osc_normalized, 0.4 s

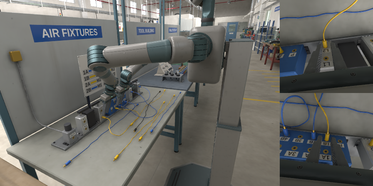R 673 41 922, 36 0 -93, 2 100 0, 26. L 675 217 922, 36 0 -93, -2 100 0, 26. Base. Camera -47 1017 1448, 44 -83 -35, -89 -45 -5

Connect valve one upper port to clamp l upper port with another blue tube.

[-0.065, -0.212, 0.199, 0.005, 0.006, -0.419, 0.60, -0.069, 0.429, 0.201, -0.003, 0.009, 0.424, 0.60, 0.000, 0.000, 0.000]
